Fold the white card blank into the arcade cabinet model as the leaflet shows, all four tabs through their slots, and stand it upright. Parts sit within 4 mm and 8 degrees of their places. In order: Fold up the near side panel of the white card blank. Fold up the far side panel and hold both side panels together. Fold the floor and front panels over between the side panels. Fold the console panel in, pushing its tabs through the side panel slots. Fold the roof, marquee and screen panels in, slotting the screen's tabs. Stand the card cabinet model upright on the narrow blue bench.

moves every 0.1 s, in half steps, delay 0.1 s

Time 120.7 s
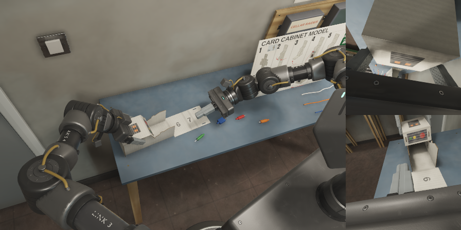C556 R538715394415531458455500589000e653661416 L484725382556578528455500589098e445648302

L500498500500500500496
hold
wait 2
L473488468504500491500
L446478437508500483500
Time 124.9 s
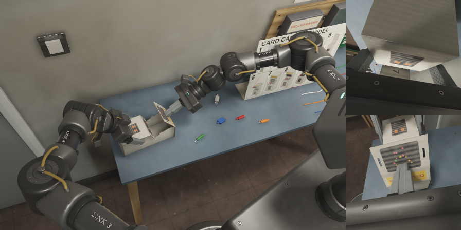C556 R508715394426556463455500589000e620653420 L483725382556578528456500590096e445649302

R479528489506500487500
R487528494507502489500 L504500502
R490524495507500489500
R490520495505500490500
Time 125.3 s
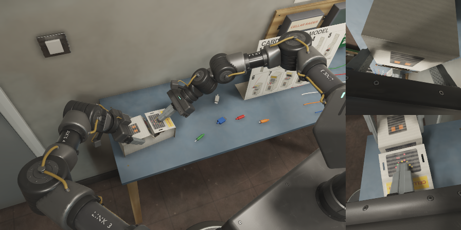C556 R504720392431564466456500590000e611652419 L484725382556578528456500590096e445649302

R486514492504500491500
R487512491503500493500
R490510495502500496500
R493512497
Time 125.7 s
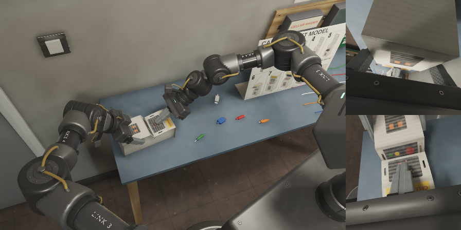C556 R501723390435569468455500589000e605651417 L484725382556578528456500590096e445649302

hold
hold
hold
R500508500
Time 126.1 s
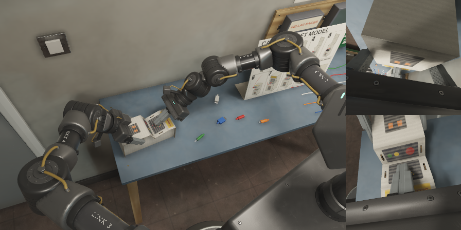C556 R501724390435569468455500589000e603651417 L484725382556578528456500590096e445649302

R500514500
R502514499
R504512502
hold
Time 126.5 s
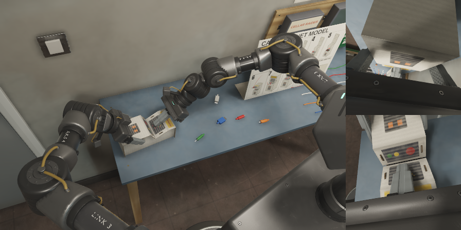C556 R500725390435569467455500589000e603653417 L484725382557577528456500590096e445649302

R505510504
R501498502
R494486499
R493484497
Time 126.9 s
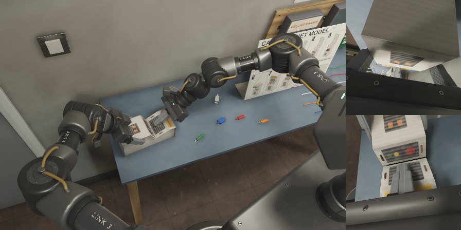C556 R500725390435569468455500589000e603653417 L484725382556578528456500590096e445649302

hold
hold
hold
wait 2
R528468515500500500540
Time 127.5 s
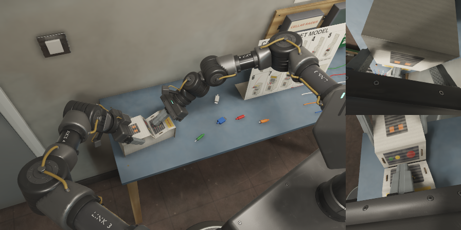C556 R499723389436569468455500590000e602651417 L484725382556578528456500590096e445649302

R556440529498500504540 L499498498501500497500
R566438534492500517540 L492492495506500487500
R559462527486500530540 L486486492510500478500
R542474518482500535540 L479482489514500470500
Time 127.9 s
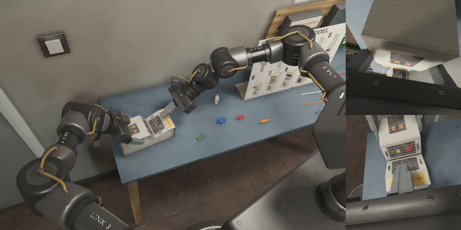C556 R508714394432566467456500590000e614647420 L483724381559575529456500590096e444650301

R526474512482500535540 L474482488517500466500
R515474509483500534540 L470482486519500462500
R509476506484500531540 L469484484519500462500
R504474502486500530540e525534491 L469486484519498462500
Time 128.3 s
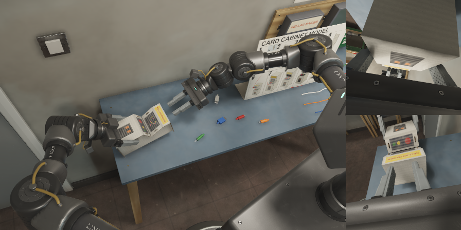C556 R514709397419544460456500590041e630656420 L479720379574557536456500590096e441655294

R492472495486500527540 L470488486517500463500
R466468483487500529540 L469492484519500462500
R448470473486500527500 L469494484518500465500
R457480477490500518500 L478498488511500476500
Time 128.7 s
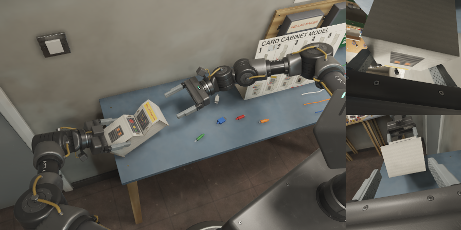C556 R513703396413523457456500590098e633663418 L472718376585530542456500590096e442663291

R482492490
hold
R504500502
L503500501500500500500
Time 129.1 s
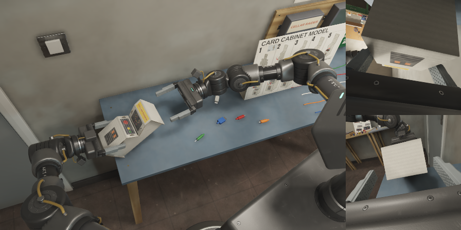C556 R507701393411514456456500590109e629667417 L469717375588519544456500590096e444667291

R483502492
R455506476
R434510466
R435510468
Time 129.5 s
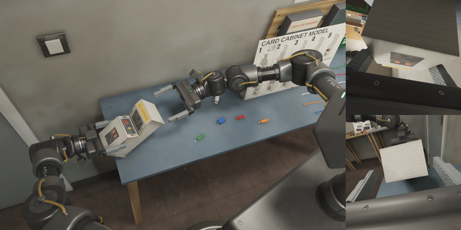C556 R503701391411514456456500590109e625668416 L470717375588519544456500590096e444667291

R445508473500500500496
R458506479
R472504485
hold
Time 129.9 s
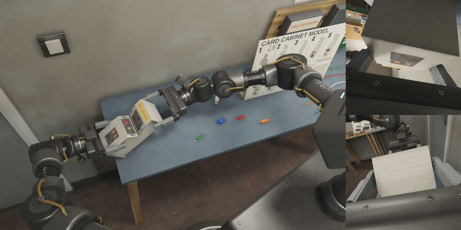C556 R492703386411514456455500589105e614671414 L469717375588519544456500590096e444667291

hold
hold
R501500502500500500496
R500500500
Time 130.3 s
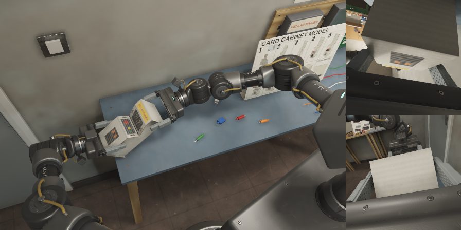C556 R490703385411514456455500590105e613672413 L470717375588519543456500590096e444667291

hold
R500500500500500500496
hold
R500500500500500500496
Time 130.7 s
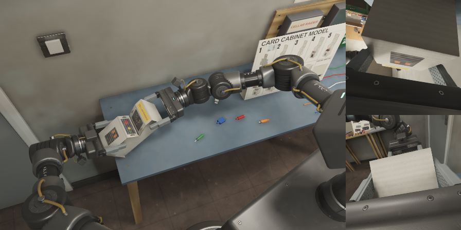C556 R490703385411514456455500590097e612672413 L470717375588519544456500590096e444667291

hold
R500500500500500500496
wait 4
L500500500500500500515
hold
hold
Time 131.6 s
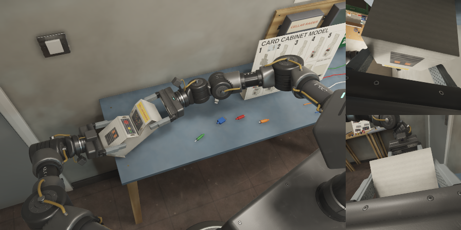C556 R490703385411514456455500589095e612672413 L470717375588519544456500590096e444667291

hold
L482496490
L445488473
R502486503502500496500 L433484457
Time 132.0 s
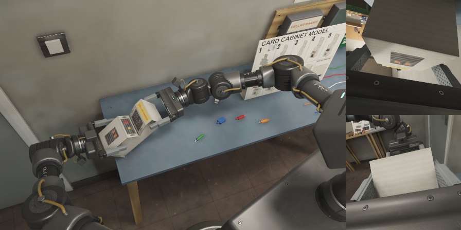C556 R490703385411514456455500589095e612672413 L469717374588519543456500590110e444666291

R505460508507500489500 L456484448
R508446514512500478500 L487490449
R510456513515500472500 L503494460
R510472513515500467500 L507498474
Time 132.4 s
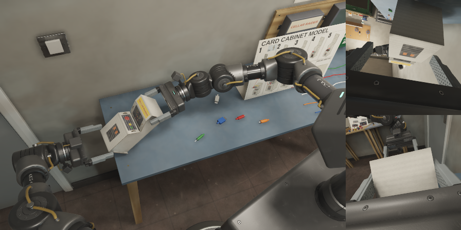C556 R491697386413522457456500590095e613663416 L459714365588519544455500590110e439663285

R508484514517500466500 L506500487
R508490514517498466500
R510494513517500466500
R511498510517500466500
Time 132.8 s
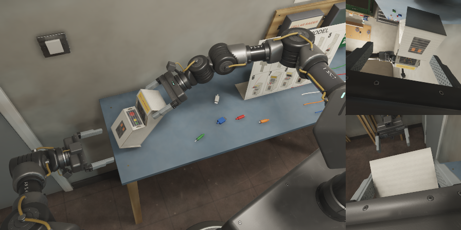C556 R493693389421546460455500590095e610647419 L460714361588519544456500590110e438663280

R509500506517500466500
R507504507517500466500e451428486
R506510506518500465500
R508512505517500466500
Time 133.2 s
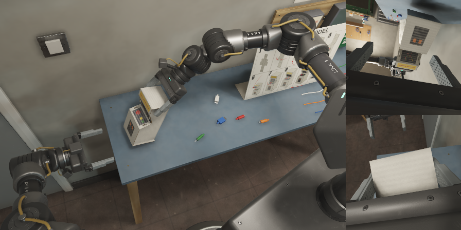C556 R495693391434568467456500590095e602632418 L460714361588519544456500590110e438663280

R509514504517500466500
R507510503514500473500
R504506502
hold
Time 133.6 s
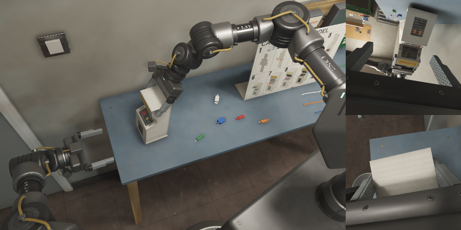C556 R496696392451584476456500590095e591622413 L460714361588519544456500590110e438663280

hold
hold
hold
hold
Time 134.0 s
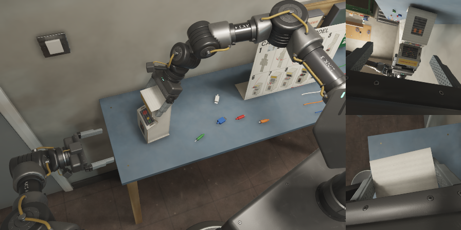C556 R496696392453585476456500590095e590622412 L460714361588519544456500590110e438663280

hold
R501498497
hold
hold
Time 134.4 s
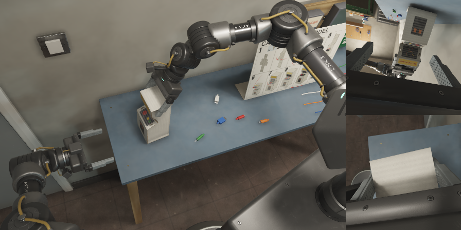C556 R496696392453585476456500590095e590622412 L460714361588519544456500590110e438663280

R500500500
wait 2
R500504500
R500508500
R500512500
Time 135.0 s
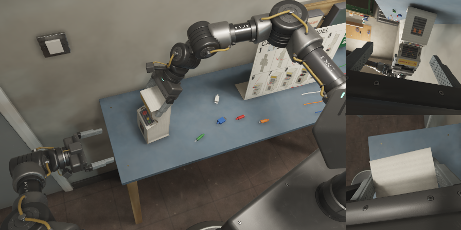C556 R496696392453585476456500590095e590622412 L460714361588519544456500590110e438663280

R500510500
R502506499
hold
hold
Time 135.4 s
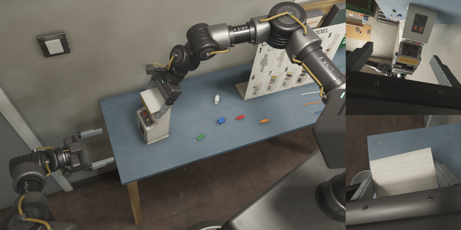C556 R496698392453585476456500590095e589623412 L460714361588519544456500590110e438663280

hold
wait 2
R500502500500500500515
hold
hold
